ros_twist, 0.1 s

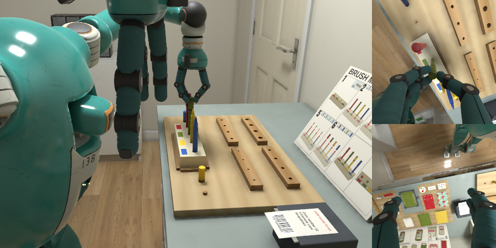R 321 -354 374, 0 0 -100, 0 100 0, 126, tips 0 -75 146, 12 74 147, -12 74 147. L 360 296 183, 0 0 -100, 93 -38 0, 8, tips 0 13 145, 12 -13 146, -12 -11 147. Base. Camera 378 -688 493, -3 93 -37, 100 4 1

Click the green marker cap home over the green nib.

right_twist: {linear: {x: 0.000, y: 0.000, z: 0.000}, angular: {x: 0.00, y: 0.00, z: 0.00}}
right_gripper: {position: 0.126}
right_thumb: {thumb_x: 0.000, thumb_y: 0.000, thumb_z: 0.000}
right_index: {index_x: 0.000, index_y: 0.000, index_z: 0.000}
right_middle: {middle_x: 0.000, middle_y: 0.000, middle_z: 0.000}
left_twist: {linear: {x: 0.002, y: 0.000, z: 0.012}, angular: {x: 0.00, y: 0.00, z: 0.00}}
left_gripper: {position: 0.000}
left_thumb: {thumb_x: 0.000, thumb_y: 0.000, thumb_z: 0.000}
left_index: {index_x: 0.000, index_y: 0.000, index_z: 0.000}
left_middle: {middle_x: 0.000, middle_y: 0.000, middle_z: 0.000}
cmd_vel: {linear: {x: 0.000, y: 0.000}, angular: {z: 0.00}}
